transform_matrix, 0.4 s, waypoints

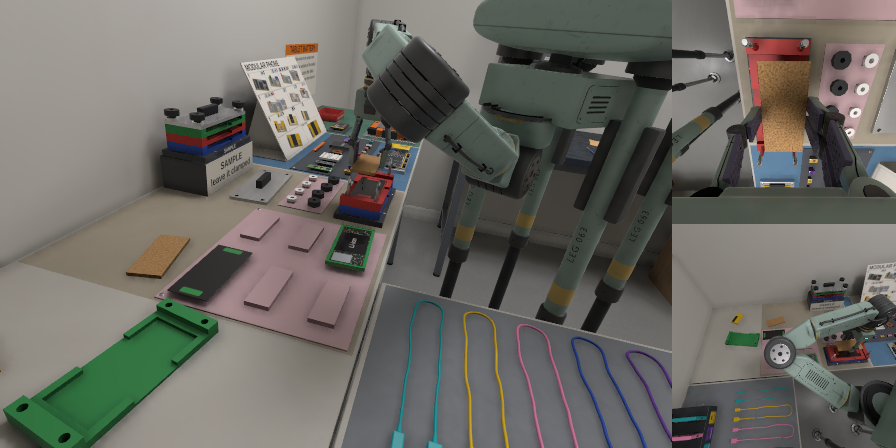R 382 -233 119, 1 0 -100, 73 -69 0, 55. Base. Camera 867 466 381, -45 -76 -46, -88 47 9
matrix: 0.685 0.728 0.008 0.382 0.728 -0.685 0.003 -0.233 0.008 0.004 -1.000 0.119; gripper: 0.055
base: 0.000 0.000 0.000

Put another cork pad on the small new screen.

matrix: 0.692 0.722 0.000 0.366 0.722 -0.692 0.001 -0.236 0.001 -0.001 -1.000 0.070; gripper: 0.052
